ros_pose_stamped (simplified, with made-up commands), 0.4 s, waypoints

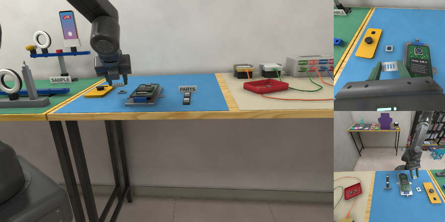R 521 125 932, 49 51 -71, 73 -69 0, 44. Camera 23 -518 1100, 72 61 -35, 63 -78 -6
pose: {position: {x: 0.5213, y: 0.1252, z: 0.9319}, orientation: {x: -0.849, y: -0.365, z: -0.352, w: 0.151}}
gripper: {position: 0.0438}

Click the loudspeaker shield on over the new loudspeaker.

pose: {position: {x: 0.5401, y: 0.0414, z: 0.9344}, orientation: {x: -0.885, y: -0.269, z: -0.364, w: 0.111}}
gripper: {position: 0.0380}
